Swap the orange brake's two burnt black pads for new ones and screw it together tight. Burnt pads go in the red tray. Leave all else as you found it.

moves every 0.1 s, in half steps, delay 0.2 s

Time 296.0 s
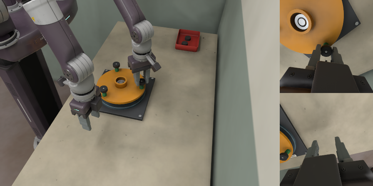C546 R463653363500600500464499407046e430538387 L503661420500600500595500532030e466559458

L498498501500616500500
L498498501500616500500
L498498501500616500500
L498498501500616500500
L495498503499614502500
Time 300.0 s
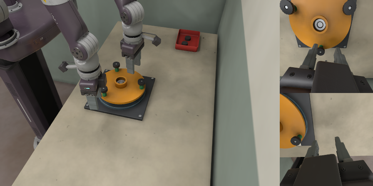C546 R464650385500600499496499400046e431533399 L493648429501600499539500592046e460544464

R508502590502462501500 L431510568502462501500
R506506568502462501500 L446510553502462501500
R502506544502450501500 L465508534499448502500
R499504518502428501500 L485504515499424502500
R499500504502414501500 L495500505501406502500
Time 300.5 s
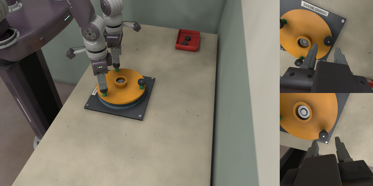C546 R467650408500600499531499405046e433532413 L476650446500600500504500600046e452534471

R500500500502408499500 L498498499502400501500
R498498501501428498500 L498498499500398500500
R498498501500464500500 L498500501500398500500
R498498501500490500500 L497500503500420500500
L498498501500460500500
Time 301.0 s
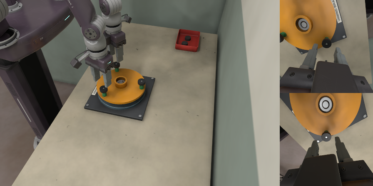C546 R467651409500600500582500443046e434532414 L475650447500600500434500575046e451533472

hold
hold
L498500501500500500500
hold
hold
R498516501 L499516502
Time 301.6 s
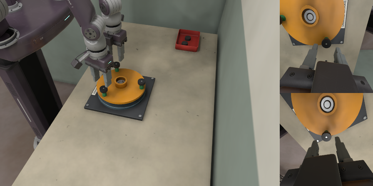C546 R467651409500600500584500447046e434532414 L475650447500600500412500547046e451533472

R498532501 L498534501
R498540499 L498542499
R500538500 L498538499
R499526502 L498528501
R498514501 L498516501
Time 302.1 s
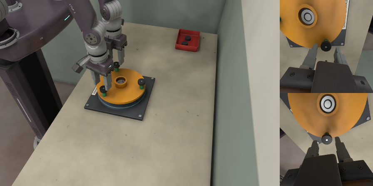C546 R467656409500600500584500446046e437536413 L475656447500600500412500547046e453538470

R498504501
hold
hold
R498498501500500500460 L499498502500500500460
R498500501500500500460 L499500502500500500460
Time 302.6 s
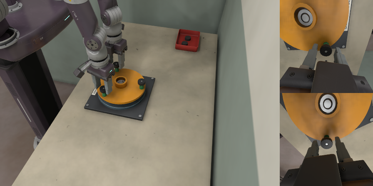C546 R467661409500600500584500446046e439539413 L475661447500600500412500547046e455541468

R498500499500500500460 L498500501500500500460
R498500501 L498500501500500500490
L498500501500500500490
L498500501500500500490
hold
hold
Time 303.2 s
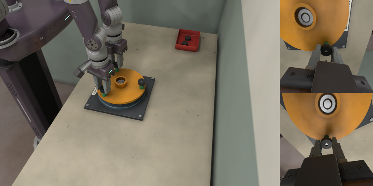C546 R467661409500600500584500446031e439539413 L475661447500600500412500547031e455541468

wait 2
R498500501500546500500 L498500501500546500500
R498500501500592500500 L498500501500592500500
R498500501500614500500 L498500501500614500500
R498500501500616500500 L498498501500618500500
R498500501500616500500 L498498501500618500500
R498500501500616500500 L498498501500616500500
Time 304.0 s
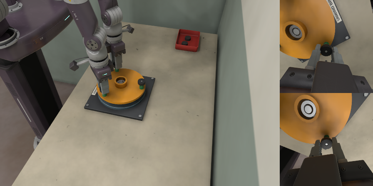C546 R467661409500600500547500412031e439539413 L475661447500600500446500584032e455541468

R498500501500618500500 L498498501500618500500
R500498500500608500500 L497498503500610500500
R500498500500572500500 L498498501500572500500
R500498500500532500500 L498498501500532500500
L499498502
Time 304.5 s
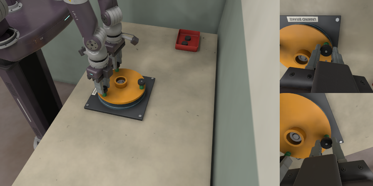C546 R467661409500600500445500417030e439539413 L475661447500600500549500587032e455541468

hold
R498498501498504499516
hold
hold
hold
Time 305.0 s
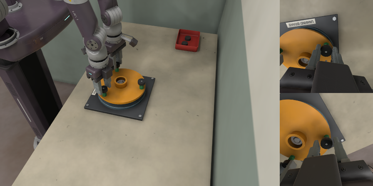C546 R467661409500600500440500420046e439540413 L475661447499600500555500584031e455541468

R500494500 L499498502499492498510
R500466500 L499498502501454498500
R497438495500498500500 L499500502500414500500
R493440465500492500500 L498500501500392500500
R493458429500488500500 L498498501500388500500
